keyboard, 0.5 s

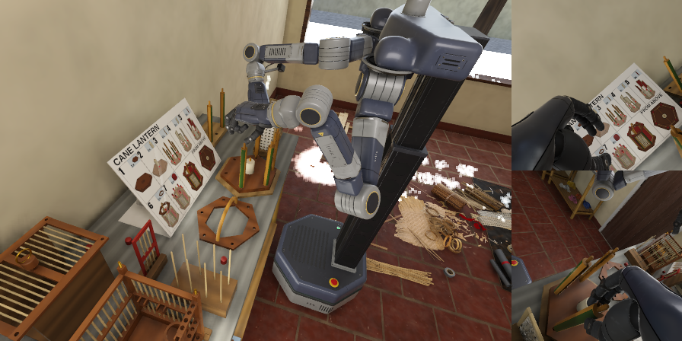R 65 520 912, 1 100 0, 23 -1 -97, 13, tips 15 31 124, 24 60 125, 6 59 125, -10 42 56, -22 42 51. L -5 399 613, -32 93 19, 81 37 -45, 32, tips 15 -23 124, 24 -70 125, 6 -70 126, -10 -40 66, -22 -39 60. Base. Camera 735, 6 65 76, 100 -9 0

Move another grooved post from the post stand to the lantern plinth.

R> f12 x13
